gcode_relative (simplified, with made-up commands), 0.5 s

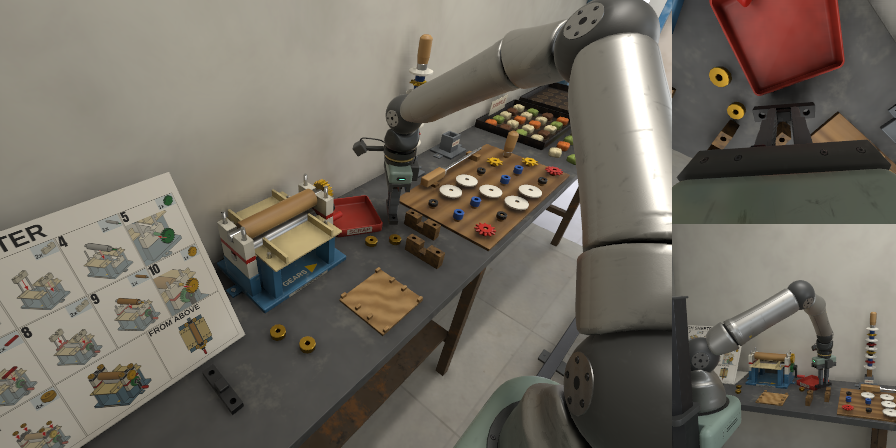R 534 -330 51, 0 0 -100, 71 -70 0, 19. Base. Camera 111 284 569, 55 -56 -62, -70 -72 2

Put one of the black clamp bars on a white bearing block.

G91 G1 X17.9 Y50.4 Z94.2 A-0.2 B-0.2 C15.4 S0.0
